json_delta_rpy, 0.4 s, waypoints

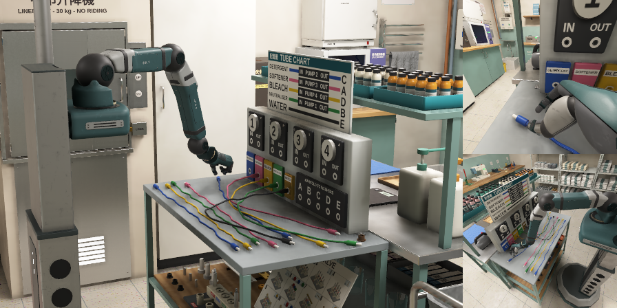R 621 351 46, 13 63 -77, 98 -20 0, 11, tips 15 29 124, 15 65 126, 6 44 74. Camera -388 -2023 707, 40 89 -22, 91 -41 0

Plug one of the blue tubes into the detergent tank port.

{"arm": {"position": {"x": 5.7, "y": 29.7, "z": -36.7}, "rotation": {"roll": 0.3, "pitch": -0.1, "yaw": 2.0}, "thumb": {"thumb_x": 0.0, "thumb_y": -0.2, "thumb_z": 0.0}, "index": {"index_x": -0.1, "index_y": 0.4, "index_z": 0.0}, "middle": {"middle_x": 0.0, "middle_y": -0.1, "middle_z": 0.0}}}
